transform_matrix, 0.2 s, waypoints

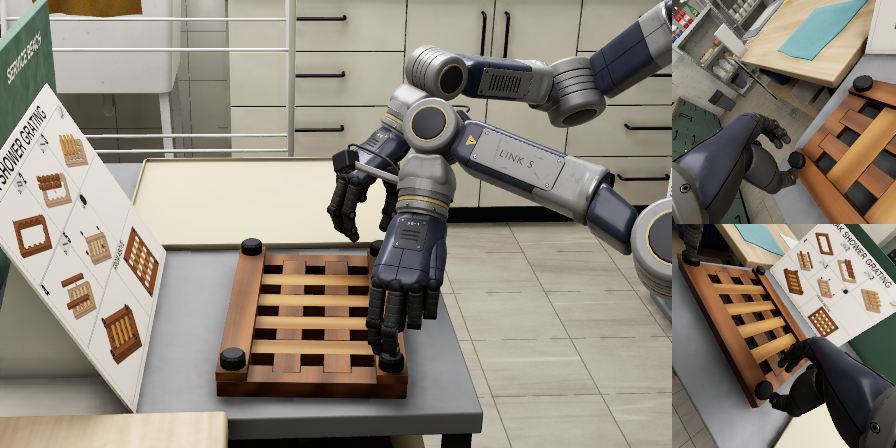R 601 -150 955, 0 0 -100, 90 43 0, 39, tips 15 20 125, 23 74 126, 6 74 125, -10 40 66, -22 39 60. L 605 154 958, 0 0 -100, -37 -93 0, 39, tips 14 -20 124, 24 -74 126, 6 -74 125, -10 -40 66, -22 -39 60. Base. Camera 758 1162 1545, -8 -91 -41, -100 8 2
right matrix: -0.430 0.903 0.002 0.601 0.903 0.430 -0.001 -0.150 -0.001 0.002 -1.000 0.955; gripper: 0.039; thumb: 0.015 0.020 0.125; index: 0.023 0.074 0.126; middle: 0.006 0.074 0.125; ring: -0.010 0.040 0.066; little: -0.022 0.039 0.060
left matrix: 0.929 -0.371 0.000 0.605 -0.371 -0.929 0.004 0.154 -0.001 -0.004 -1.000 0.958; gripper: 0.039; thumb: 0.014 -0.020 0.124; index: 0.024 -0.074 0.126; middle: 0.006 -0.074 0.125; ring: -0.010 -0.040 0.066; little: -0.022 -0.039 0.060
base: 0.000 0.000 0.000

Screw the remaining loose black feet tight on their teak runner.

right matrix: -0.430 0.903 0.002 0.586 0.903 0.430 0.000 -0.149 -0.001 0.002 -1.000 0.955; gripper: 0.040; thumb: 0.015 0.019 0.125; ring: -0.010 0.041 0.065
left matrix: 0.929 -0.371 0.000 0.605 -0.371 -0.929 0.004 0.155 -0.001 -0.004 -1.000 0.957; gripper: 0.038; ring: -0.010 -0.041 0.066
